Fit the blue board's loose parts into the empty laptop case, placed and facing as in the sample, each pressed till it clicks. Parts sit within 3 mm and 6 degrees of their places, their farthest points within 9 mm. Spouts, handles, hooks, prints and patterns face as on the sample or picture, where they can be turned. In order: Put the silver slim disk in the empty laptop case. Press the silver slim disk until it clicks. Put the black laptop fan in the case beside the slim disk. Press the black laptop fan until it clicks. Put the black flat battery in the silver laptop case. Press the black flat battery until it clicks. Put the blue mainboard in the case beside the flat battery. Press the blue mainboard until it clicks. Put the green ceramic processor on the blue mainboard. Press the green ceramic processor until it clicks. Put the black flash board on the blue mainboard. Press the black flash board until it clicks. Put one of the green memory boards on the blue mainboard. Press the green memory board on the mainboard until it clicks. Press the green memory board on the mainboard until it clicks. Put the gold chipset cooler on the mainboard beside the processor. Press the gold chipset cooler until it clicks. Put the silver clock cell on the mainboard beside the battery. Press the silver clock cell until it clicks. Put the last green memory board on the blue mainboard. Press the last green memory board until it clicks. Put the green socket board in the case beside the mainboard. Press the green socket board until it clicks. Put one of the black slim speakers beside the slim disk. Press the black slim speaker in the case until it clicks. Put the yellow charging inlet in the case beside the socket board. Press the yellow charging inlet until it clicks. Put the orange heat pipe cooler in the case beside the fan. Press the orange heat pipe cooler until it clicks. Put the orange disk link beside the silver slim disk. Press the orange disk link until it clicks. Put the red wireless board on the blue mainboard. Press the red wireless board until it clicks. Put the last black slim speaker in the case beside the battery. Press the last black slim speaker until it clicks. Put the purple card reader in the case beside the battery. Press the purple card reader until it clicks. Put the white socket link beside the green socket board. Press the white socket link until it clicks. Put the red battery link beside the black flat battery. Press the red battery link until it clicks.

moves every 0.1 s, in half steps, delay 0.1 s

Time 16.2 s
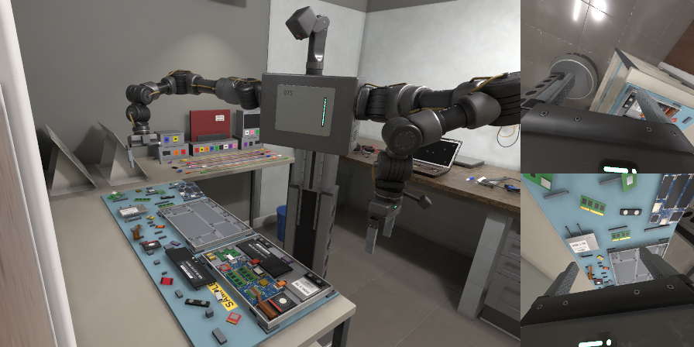C518 R388600548519595476573503569110e409516613 L587605426500600500433500426110e640507420

R509568441494416519500e469542427 Le499500502
R503554443496418520500e472528424 Le502500501
R493540448498420521500e473512422
R488530454502424522500e477504424
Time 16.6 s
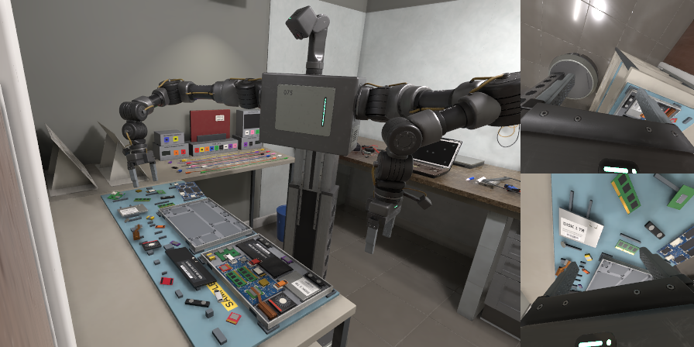C518 R390614536520597483523512597110e403525598 L587605426500600500433500426110e640507420

R481518460502428522500e482496432
R476508464504434521500e487490436
R473502472505442519500e488488444
R473498476506450517500e492486451
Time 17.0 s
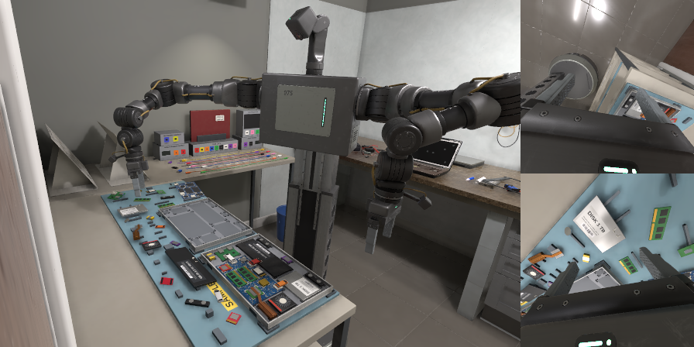C518 R387619528512599493472510595110e399524584 L587605426500600500433500426110e640507420

R475494481505460515500e495482464
R477492487506468513500e496482468
R482492491505476509500
R488494493502486505500
